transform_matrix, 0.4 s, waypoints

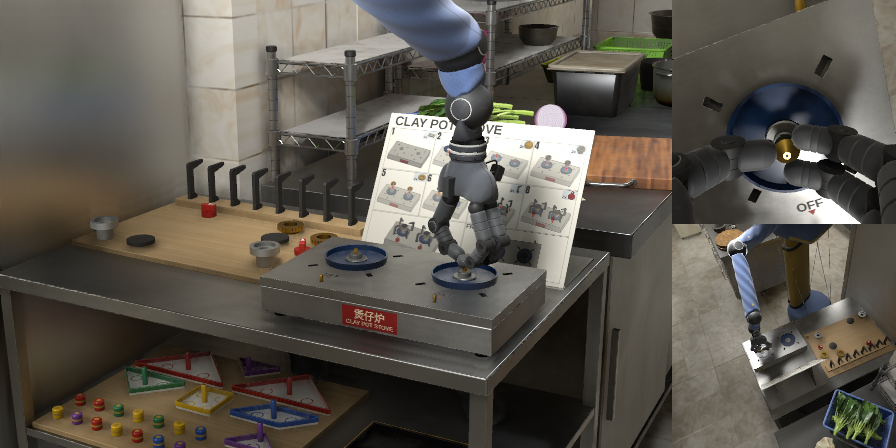R 315 -1055 880, 0 0 -100, -77 -64 0, 8, tips 0 -17 158, 15 15 160, -15 11 159. Base. Camera -1323 -910 1450, 96 4 -29, 4 -100 -2
matrix: 0.643 -0.766 -0.001 0.315 -0.766 -0.643 0.004 -1.055 -0.003 -0.002 -1.000 0.880; gripper: 0.008; thumb: 0.000 -0.017 0.158; index: 0.015 0.015 0.160; middle: -0.015 0.011 0.159
base: 0.000 0.000 0.000

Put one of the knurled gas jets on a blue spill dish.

matrix: 0.643 -0.766 -0.001 0.316 -0.766 -0.643 0.004 -1.054 -0.004 -0.002 -1.000 0.880; gripper: 0.000; thumb: 0.000 -0.014 0.156; index: 0.015 0.010 0.158; middle: -0.015 0.009 0.158
